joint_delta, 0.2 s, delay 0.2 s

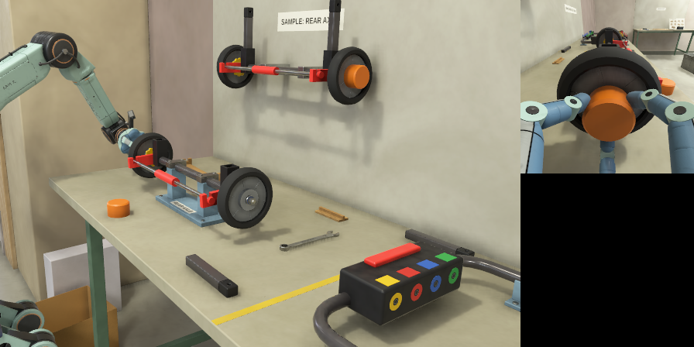R joints -19 42 95 -74 97 -90, 476 -70 104, 2 -99 -11, -87 4 -50, 48, tips 0 -29 145, 28 16 146, -30 17 146. Torso joints 157. Base. Camera -91 -1442 422, 57 78 -25, 81 -59 2

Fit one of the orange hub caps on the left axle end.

R503528492477536516485t500536480i457474468m544474469 B500500500
